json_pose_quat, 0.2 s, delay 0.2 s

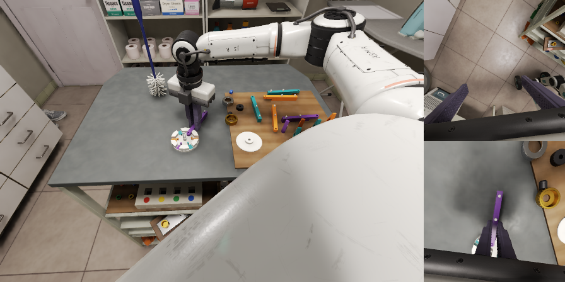R 499 -312 16, 0 0 -100, -94 -35 0, 11. L 388 484 222, 0 0 -100, 0 -100 0, 128. Base. Head -42 50. Camera 127 -51 474, 47 -43 -77, -67 -74 0
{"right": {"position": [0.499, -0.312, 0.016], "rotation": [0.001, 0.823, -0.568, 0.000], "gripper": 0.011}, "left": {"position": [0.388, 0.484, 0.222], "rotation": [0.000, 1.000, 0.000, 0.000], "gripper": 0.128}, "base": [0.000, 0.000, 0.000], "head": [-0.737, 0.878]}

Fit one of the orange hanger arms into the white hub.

{"right": {"rotation": [0.000, 0.823, -0.568, 0.001], "gripper": 0.025}, "left": {"position": [0.388, 0.483, 0.222]}, "head": [-0.735, 0.878]}
